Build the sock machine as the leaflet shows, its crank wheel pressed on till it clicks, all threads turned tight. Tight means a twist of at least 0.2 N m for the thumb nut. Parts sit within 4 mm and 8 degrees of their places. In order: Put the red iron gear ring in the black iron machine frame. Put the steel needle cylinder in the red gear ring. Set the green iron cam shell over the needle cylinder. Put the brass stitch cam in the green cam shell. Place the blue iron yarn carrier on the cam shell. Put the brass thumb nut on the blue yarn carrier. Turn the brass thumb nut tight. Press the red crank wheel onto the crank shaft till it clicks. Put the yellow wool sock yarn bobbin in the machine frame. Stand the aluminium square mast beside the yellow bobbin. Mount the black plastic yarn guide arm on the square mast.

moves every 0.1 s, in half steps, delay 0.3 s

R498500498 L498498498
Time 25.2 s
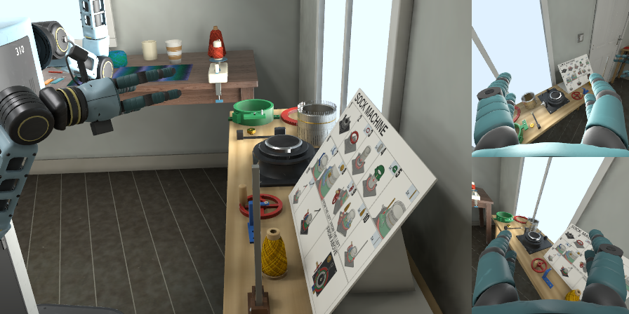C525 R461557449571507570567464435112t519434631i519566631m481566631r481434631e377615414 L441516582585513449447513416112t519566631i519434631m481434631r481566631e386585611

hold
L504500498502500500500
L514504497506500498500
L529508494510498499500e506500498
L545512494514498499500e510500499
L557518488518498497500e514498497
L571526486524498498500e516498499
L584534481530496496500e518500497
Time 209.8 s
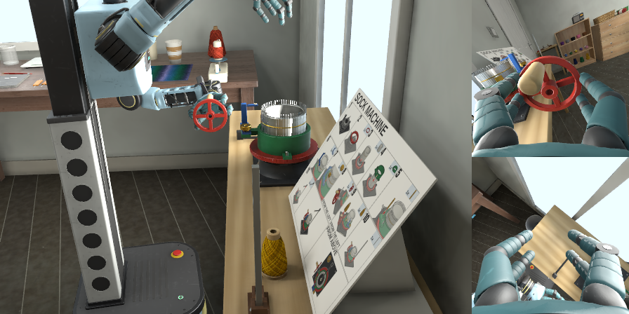C525 R530552621537587532565500424051t518466631i519534631m481533631r481466631e484508531 L477613572501500400407538499085t519549631i519449631m481448631r481550632e404618649

Li502573469m502573470r502429470
Li502573469m502573470r502429470
Li502573469m502573470r502429470
R495502485500504500500 L513500500i502573469m502573470r502429470
R493512452501514502500 L549502501i502573469m502573470r502429470
R490522413499526504500 L592504504i502573469m502573470r502429470
R489530382500536506500 L628504504i502573469m502573470r502429470
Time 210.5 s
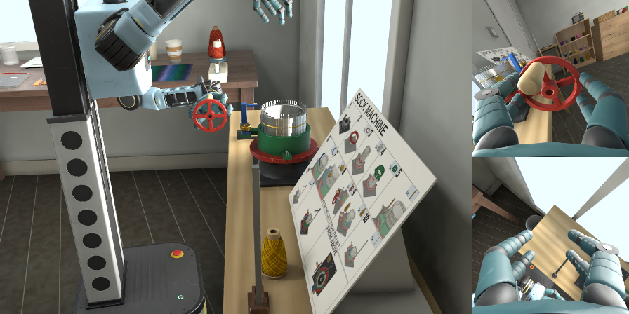C525 R530552620538587532565500424051t518466631i519534631m481533631r481466631e484508530 L477613572501500400407538499085t519549631i519449631m481448631r481550632e404619649

R487536365499540509500 L649506506t499448487i502573469m502573470r502429470e641488475
R484538360499542509500 L658506507500500500500i502573469m502573470r502429470e651474472
R484538360499542509500 L656516512i502573469m502573470r502429470e650460470
R484538360499544509500 L645532518502500499500i502573469m502573470r502429470e644446476
R484538360499544509500e464504409 L621544515i502573469m502573470r502429470
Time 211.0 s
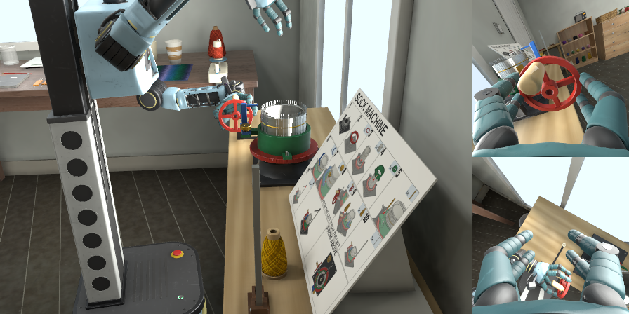C525 R528558598541588523546502411051t518466631i519534631m481533631r481466631e482506513 L502615573500499400407538500085t519549631i519449631m481448631r481550632e428618646

R484538360497544509500 L584540500i502573469m502573470r502429470
R484538360497544509500 L548526486i502573469m502573470r502429470
R482538361497544509500 L520512485i502573469m502573470r502429470
R482538361497544509500e472554408 Li502573469m502573470r502429470
R484538360497544509500e475576405 Li502573469m502573470r502429470
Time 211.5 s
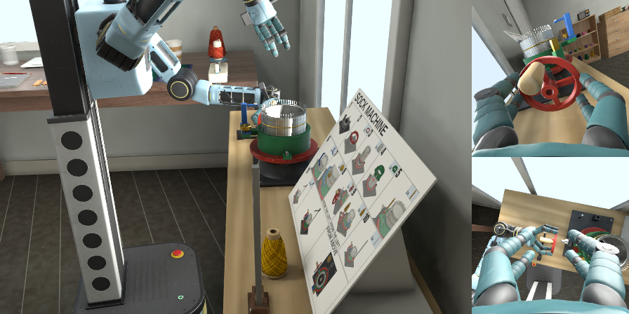C525 R525567569541591511516504401051t518466631i519534631m481534631r481466631e474507492 L526622574499499400407538500085t519549631i519449631m481448631r481550632e451607640

R485538360496544508500e469586407 Li502573469m502573470r502429470
R485540360496544508500e466594414 Li502573469m502573470r502429470
R486538361498544507500 Li502573469m502573470r502429470
R484538362497544509500e452598430 Li502573469m502573470r502429470
R484538360497544509500 Li502573469m502573470r502429470
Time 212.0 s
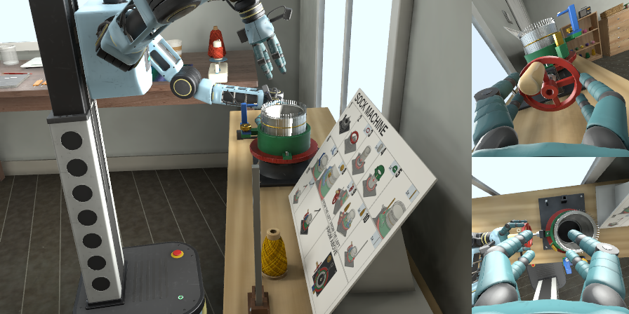C525 R522575539537593498486504401051t518466631i519534631m481534631r481466631e467522472 L527623573500500400407538500085t519549631i519449631m481448631r481550632e453607640

R485538360496544508500 Li502573469m502573470r502429470
R485540360496544508500 Li502573469m502573470r502429470
R484540362496544506500 Li502573469m502573470r502429470
R484542360496544506500 Li502573469m502573470r502429470
R484542360495544504500 Li502573469m502573470r502429470
